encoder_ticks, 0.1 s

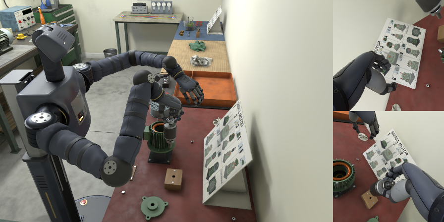R joints 83 34 -52 112 67 -101 45, 513 -98 301, -1 -1 -100, 93 37 -1, 23, tips 15 27 124, 25 65 125, 6 66 126, -10 42 56, -22 42 51. L joints 90 49 -79 100 81 -48 -6, 622 132 244, 35 -6 -93, -53 81 -25, 46, tips 15 -16 124, 21 -77 126, 4 -78 125, -13 -78 122, -28 -80 109. Torso joints 695. Base. Camera 513 -932 873, -1 84 -54, 100 1 -1
2990,2431,1460,3325,2812,900,2557,23,15,27,124,25,65,125,6,66,126,-10,42,56,-22,42,51,3067,2606,1147,3186,2973,1505,1980,46,15,-16,124,21,-77,126,4,-78,125,-13,-78,122,-28,-80,109,695,0,0,2048

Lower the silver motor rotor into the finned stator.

3086,2381,1403,3296,2860,900,2617,8,19,65,107,21,45,118,5,46,116,-11,42,57,-21,41,52,3072,2607,1149,3188,2977,1500,1981,46,16,-16,124,21,-77,126,4,-78,125,-13,-79,122,-28,-80,109,692,0,0,2048
